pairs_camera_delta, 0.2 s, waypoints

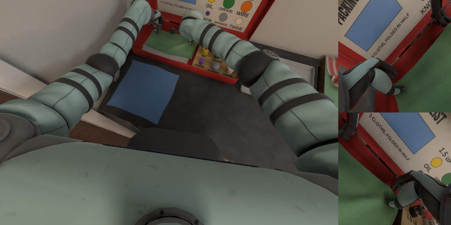R 114 -380 657, 7 16 98, 36 -93 13, 28, tips 13 19 105, 18 60 105, 3 60 106. L -56 -443 680, 6 17 98, -36 92 -14, 28, tips 13 -19 105, 17 -60 105, 3 -60 105. Base. Head 8 66. Camera 547, -2 -30 -96

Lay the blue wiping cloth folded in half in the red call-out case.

R: position x=+0 y=+0 z=+0 rotation rx=+0.0 ry=+0.0 rz=+0.1 grip=-1 thumb thumb_x=+0 thumb_y=+0 thumb_z=+0 index index_x=+0 index_y=+0 index_z=+0 middle middle_x=+0 middle_y=-1 middle_z=+0 | L: position x=+0 y=+0 z=+0 grip=-1 thumb thumb_x=+0 thumb_y=+0 thumb_z=+0 index index_x=+0 index_y=+0 index_z=+0 middle middle_x=+0 middle_y=+0 middle_z=+1
